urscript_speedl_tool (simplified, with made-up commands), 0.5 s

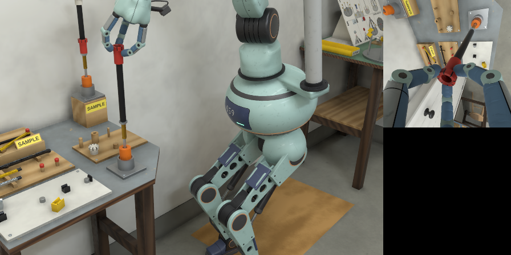R -178 317 1106, -40 90 19, 5 23 -97, 24, tips 0 -19 146, 17 10 145, -18 11 146. Camera 669, 0 44 90, 100 0 0

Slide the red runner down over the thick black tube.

speedl(in_tool([0.039, 0.020, 0.085, 0.05, -0.07, 0.00]), a=5)
rq_move(239)
set_thumb([0.000, 0.000, 0.000])
set_index([0.000, 0.000, 0.000])
set_middle([0.000, 0.000, 0.000])
